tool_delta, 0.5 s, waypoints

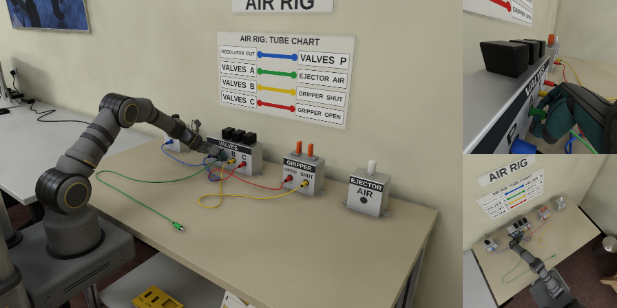R -49 563 1254, 42 78 46, 74 0 -67, 3, tips 13 27 91, 15 47 93, 5 38 53. Base. Camera 602, -1 40 92, 100 3 0

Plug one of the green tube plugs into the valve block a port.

R502499501500500500510t501492500i500508499m500500501 B500500500
